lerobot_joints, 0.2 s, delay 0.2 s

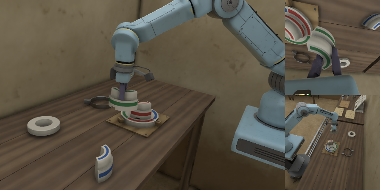R joints -37 49 1 73 -19 68 -2, 553 384 934, -1 1 -100, -36 93 1, 23. Torso joints 515. Base. Camera 143 1014 1238, 43 -82 -37, -86 -50 10
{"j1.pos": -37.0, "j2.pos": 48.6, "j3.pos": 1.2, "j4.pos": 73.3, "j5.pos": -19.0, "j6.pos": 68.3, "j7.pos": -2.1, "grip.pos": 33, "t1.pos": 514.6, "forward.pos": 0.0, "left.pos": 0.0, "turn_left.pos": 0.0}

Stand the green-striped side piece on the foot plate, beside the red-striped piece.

{"j1.pos": -35.0, "j2.pos": 47.2, "j3.pos": -8.6, "j4.pos": 74.0, "j5.pos": -11.3, "j6.pos": 69.9, "j7.pos": 23.8, "grip.pos": 0, "t1.pos": 514.7, "forward.pos": 0.0, "left.pos": 0.0, "turn_left.pos": 0.0}
